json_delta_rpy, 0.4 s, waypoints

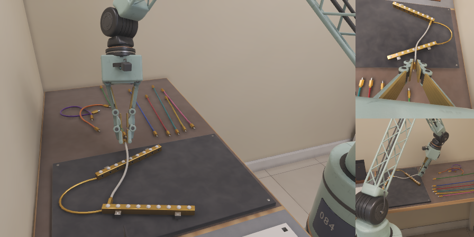R 639 -378 66, 10 44 -90, 99 -12 5, 11. Base. Camera 751 384 547, -31 -82 -48, -94 34 2

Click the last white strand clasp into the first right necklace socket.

{"arm": {"position": {"x": -21.3, "y": 43.5, "z": 27.1}, "rotation": {"roll": -11.0, "pitch": 0.4, "yaw": 25.7}, "grip": 0.00}, "base": {"forward": -0.1, "left": 0.0, "turn_left": 0.0}}
